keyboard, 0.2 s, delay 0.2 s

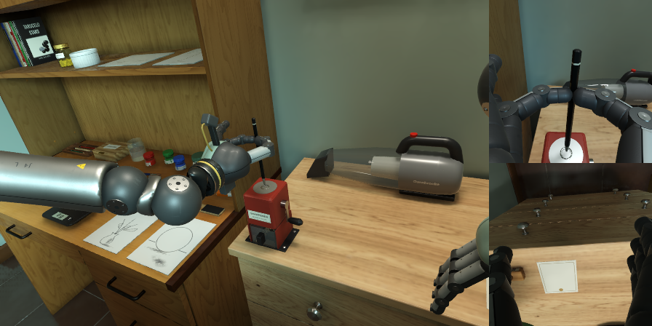R 270 406 288, 0 100 0, -85 0 52, 126, tips 0 -75 145, 23 74 147, 0 74 147, -23 74 147. L -18 269 621, 55 1 83, 83 -2 -55, 0, tips 0 11 128, 23 -77 145, 0 -6 131, -23 -86 142. Camera 518, -7 46 89, 99 16 0

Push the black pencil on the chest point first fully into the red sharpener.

L> f9 index 0 -2 -1 ring 0 3 2
